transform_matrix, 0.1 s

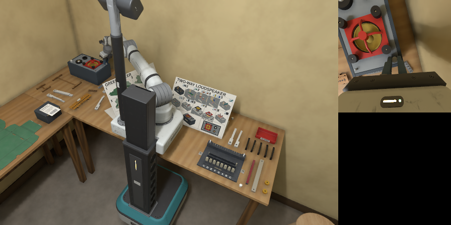R 452 715 938, 6 32 -95, 98 -19 -1, 14. Base. Camera -869 -493 2012, 67 31 -68, 46 -89 5
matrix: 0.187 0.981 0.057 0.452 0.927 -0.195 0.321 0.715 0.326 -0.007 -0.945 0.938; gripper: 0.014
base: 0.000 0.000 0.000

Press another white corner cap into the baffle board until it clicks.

matrix: 0.191 0.980 0.057 0.452 0.928 -0.199 0.315 0.715 0.320 -0.008 -0.947 0.936; gripper: 0.000
